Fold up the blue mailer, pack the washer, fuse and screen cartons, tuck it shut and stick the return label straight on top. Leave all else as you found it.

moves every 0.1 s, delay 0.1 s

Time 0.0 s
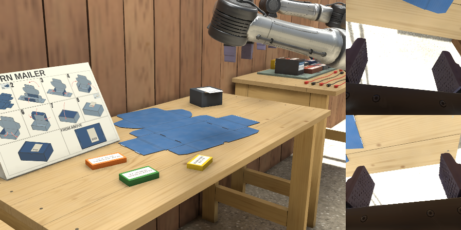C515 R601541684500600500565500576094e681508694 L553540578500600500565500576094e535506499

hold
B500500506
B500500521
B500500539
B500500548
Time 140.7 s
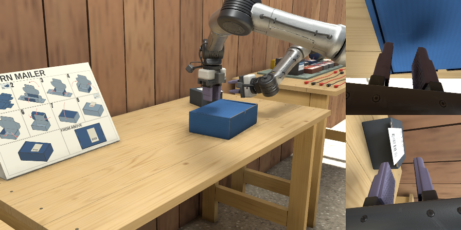C515 R563584683424511564491401506030e653532694 L533580602500600500573500568030e544501528

R487516517505500507500 L483500493500483500500e495509491
R483516518 L489500495500489500500e496508493
R485513514 L496501498500494500500
R490509510 L499501499
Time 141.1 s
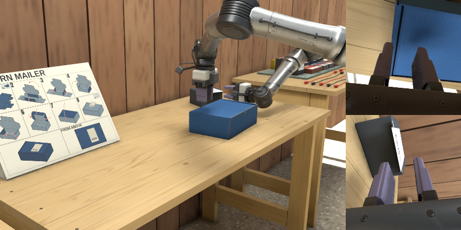C515 R558590690424499565501400500030e650540692 L527580599500600500556500583030e542504524

R495505505
hold
hold
hold
R498500502
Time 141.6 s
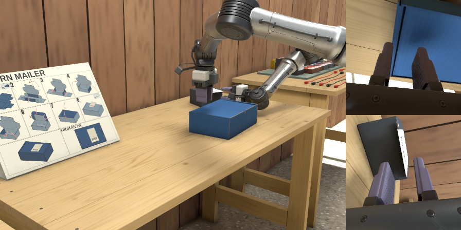C515 R556592692424500565500400500030e649542691 L527580599500600500555500583030e542504524

R495500504
R491500507
R489500510
R487500512501501499500
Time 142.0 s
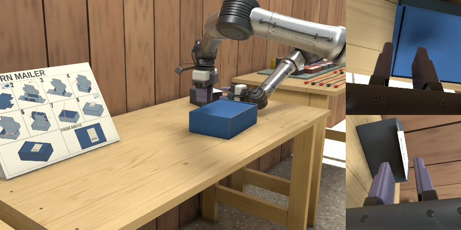C515 R554592693424500565500400500030e648542690 L527580599500600500555500583030e542504524

R488500512
R490500508500500500500
R494500505e496498498
hold
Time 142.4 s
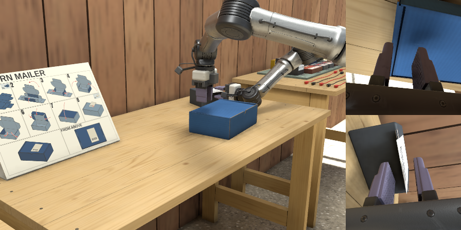C515 R548592698424500565500400499030e645543689 L527580599500600500555500583030e542504524

hold
R500500500
R500500501500500500470
hold
R500500500
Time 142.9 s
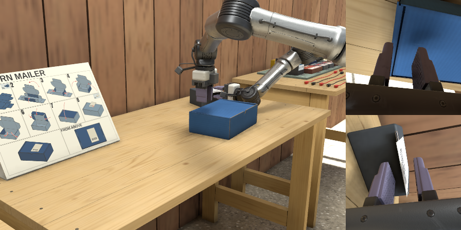C515 R548592698424500565500400500030e645543688 L527580599500600500555500583030e542504524

hold
hold
hold
hold
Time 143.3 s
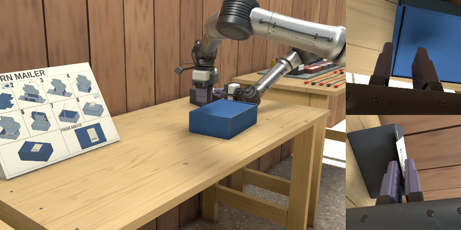C515 R548592698424500565500400500004e645543688 L527580599500600500555500583030e542504524

hold
hold
hold
R502498498
R504495496
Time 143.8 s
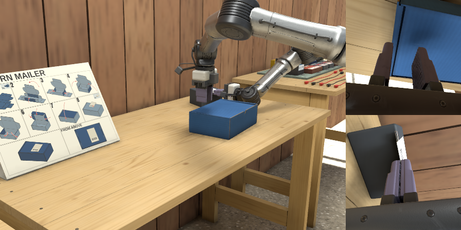C515 R548592698424500565500400500000e645543688 L527580599500600500555500583030e542504524

R507491494
R509486492
R511477490
R512468489e512479508
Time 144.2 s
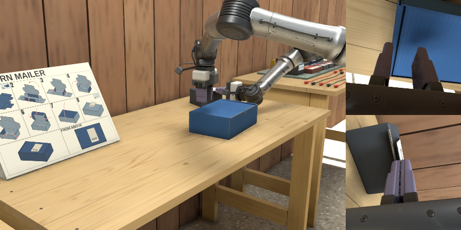C515 R551589696424500565500400500000e647540690 L527580599500600500555500583030e542504524

R512465488e513475508
R512467485500499500500e510477506
R509475474500497500500
R505483463500495499500
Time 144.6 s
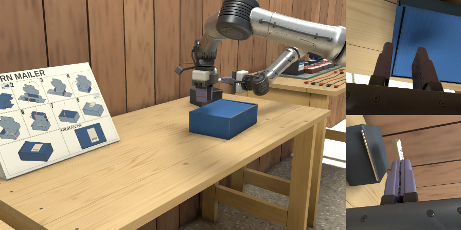C515 R556575691424500565500400500000e652531693 L527580599500600500555500583030e542505524

R501491453499492499500
R499496448499491500500e488498495
R500499446499491500500e483498491
R499499446500490499500e481500490
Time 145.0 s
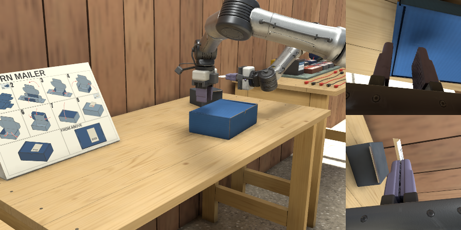C515 R558570672418502557499400501000e650529692 L527580599500600500555500583030e542505524

R499500446500490499500e480503489
R500499447499491500500e478503488
R500500447499491500500e478504487
R500502448499491499500e476505484
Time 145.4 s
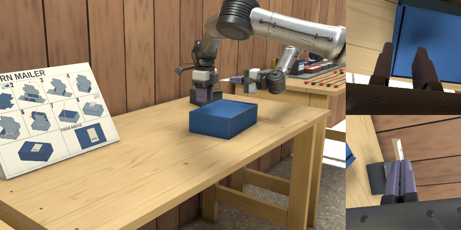C515 R559570650411503545498400501000e641529687 L527580599500600500555500583030e542504524

R500502449499491499500e476505483
R500503450499491500500e476506482
R500504450500491500500e475508479
R499504453500492499500e476508478
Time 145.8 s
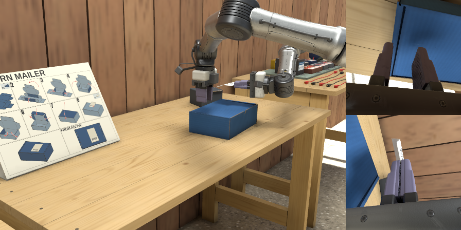C515 R559571628406504533496400502000e631532680 L527580599500600500555500583030e542505524

R497508465499494499500e482508483
R496513479499496500500
R496513491
R497511498500499500500
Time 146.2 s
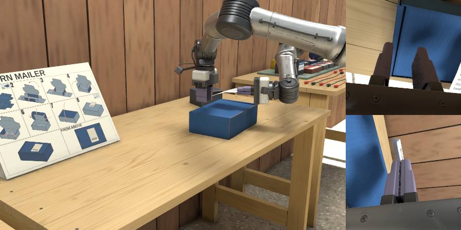C515 R559574612403505524496400503000e624536672 L527580599500600500555500583030e542504524

R498506501
hold
R500501501
hold
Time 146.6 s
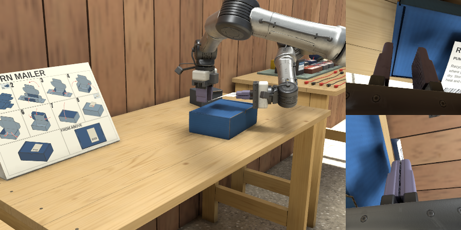C515 R558577612403505523496400503000e623538671 L527580599500600500555500583030e542504524

R500501500 L501500501
R500504500 L504500507
R500508500 L508501515
R500511501 L515502526
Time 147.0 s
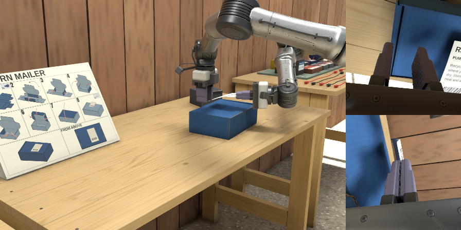C515 R558578612403505523496400503000e623538671 L528580600500600500555500583030e542505525

R500511501 L521502535
R500510500 L524502540e512503539
R500510500 L523503540
R500510500e499505498 L518509531
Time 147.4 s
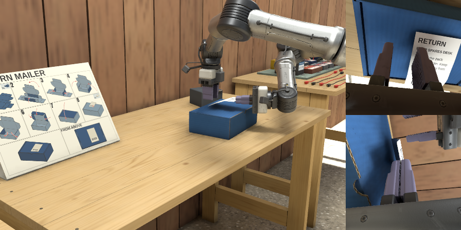C515 R558582612403505523496400503000e623542671 L535581614500600500555500583030e545506538

R500509500e499504498 L512515520
R500507499e499502499 L505518509
R500505500 L502518502
R500502500 L500515500
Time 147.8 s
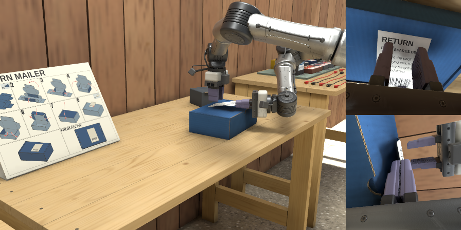C515 R558586612403505523496400503000e623544670 L540586624500600500555500583030e548510548

L500510500
L499507500
L499505500
hold
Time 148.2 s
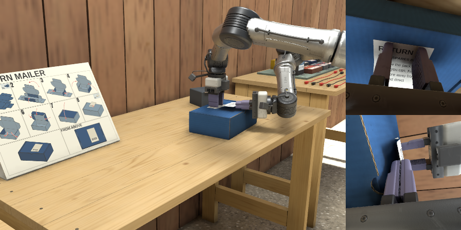C515 R558587612403505523496400503000e623544670 L540591624500600500555500583030e548513548

hold
R500499500500500500512
hold
R500498500
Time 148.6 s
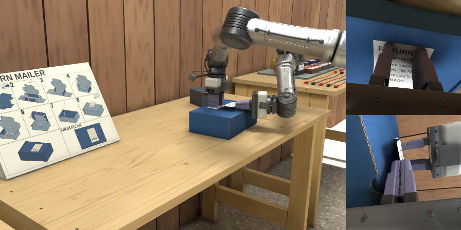C515 R558586612403505523496400503000e623544670 L540591624500600500555500583030e548513548

R501497500
R503498499
R507499498
R513500497 L500503499
